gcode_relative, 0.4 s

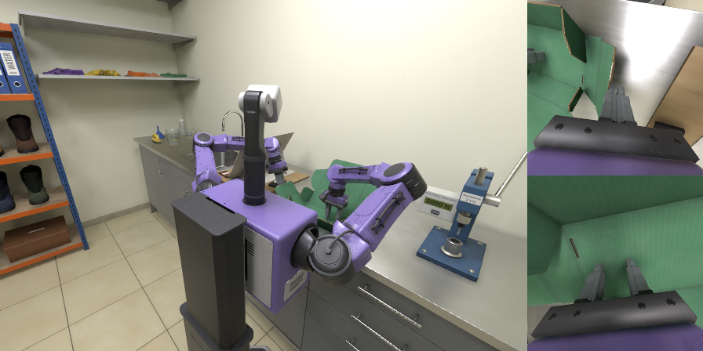R 496 -43 15, 1 0 -100, 0 100 0, 39. L 494 250 80, 0 -37 -93, 1 93 -37, 3. Base. Camera -377 -427 579, 68 63 -37, 68 -73 2

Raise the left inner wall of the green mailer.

T1 G91 G1 X0.0 Y0.0 Z0.0 A0.0 B0.0 C0.0 S39.6
T2 G91 G1 X-0.7 Y-63.0 Z27.1 A-1.3 B0.1 C0.0 S8.5
